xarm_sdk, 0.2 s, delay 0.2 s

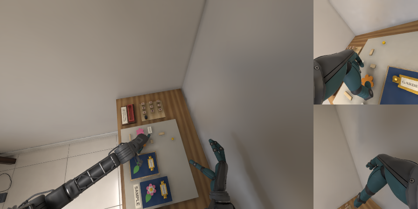R 372 -125 343, 62 68 -38, 77 -44 46, 96, tips 15 -12 123, 21 106 124, 4 106 125, -13 107 122. L 376 152 80, 0 -1 -100, -97 23 0, 31, tips 16 -15 107, 16 -78 108, 6 -44 74, -10 -40 66. Base. Camera 223 21 901, 48 15 -87, 31 -95 0
right.set_servo_cartesian([371.9, -125.5, 342.6, 129.7, -53.1, 103.9])
right.set_gripper_position(850)
right.move_thumb(14.9, -12.0, 123.1)
right.move_index(21.1, 105.6, 124.2)
right.move_middle(3.9, 106.3, 125.3)
right.move_ring(-12.5, 106.7, 121.6)
left.set_servo_cartesian([375.7, 151.5, 79.8, -179.9, -0.7, -103.2])
left.set_gripper_position(275)
left.move_thumb(15.8, -15.1, 107.4)
left.move_index(15.9, -78.4, 107.5)
left.move_middle(5.8, -43.8, 73.9)
left.move_ring(-10.2, -40.3, 65.9)
base.move(0.0, 0.0, 0.0)

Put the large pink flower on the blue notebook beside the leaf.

right.set_servo_cartesian([372.0, -125.6, 342.6, 129.7, -53.1, 103.9])
left.set_servo_cartesian([445.6, 208.4, 71.7, -179.9, 0.3, -92.0])
left.set_gripper_position(271)
left.move_thumb(15.7, -14.9, 107.3)
left.move_index(16.2, -78.9, 108.1)
left.move_middle(5.8, -43.6, 73.2)
left.move_ring(-10.2, -40.6, 66.1)
base.move(-0.1, -0.1, 0.0)
